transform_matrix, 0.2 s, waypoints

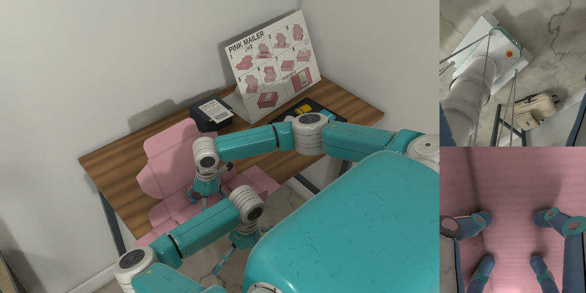R 503 -16 815, 0 1 -100, -68 73 1, 62, tips 0 -38 123, 38 0 123, 0 38 123, -38 0 123. L 290 24 832, -2 0 -100, 100 0 -2, 126, tips 0 101 103, 104 0 100, 0 -104 100, -104 0 100. Base. Camera -144 467 1841, 55 -46 -70, -64 -77 -1
right matrix: -0.732 -0.681 0.000 0.503 -0.681 0.732 0.008 -0.016 -0.005 0.006 -1.000 0.815; gripper: 0.062; thumb: 0.000 -0.038 0.123; index: 0.038 0.000 0.123; middle: 0.000 0.038 0.123; ring: -0.038 0.000 0.123
left matrix: 0.004 1.000 -0.016 0.290 1.000 -0.004 0.001 0.024 0.001 -0.016 -1.000 0.832; gripper: 0.126; thumb: 0.000 0.101 0.103; index: 0.104 0.000 0.100; middle: 0.000 -0.104 0.100; ring: -0.104 0.000 0.100
base: 0.000 0.000 0.000

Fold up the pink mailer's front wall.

right matrix: -0.731 -0.683 -0.001 0.502 -0.683 0.731 0.004 -0.017 -0.002 0.003 -1.000 0.805; gripper: 0.066; thumb: 0.000 -0.038 0.124; index: 0.041 0.000 0.124; middle: 0.000 0.042 0.124; ring: -0.043 0.000 0.124
left matrix: 0.003 1.000 -0.005 0.326 1.000 -0.003 0.002 0.024 0.002 -0.005 -1.000 0.825; thumb: 0.000 0.111 0.089; index: 0.105 0.000 0.099; middle: 0.000 -0.106 0.098; ring: -0.106 0.000 0.098
base: 0.000 0.000 0.001
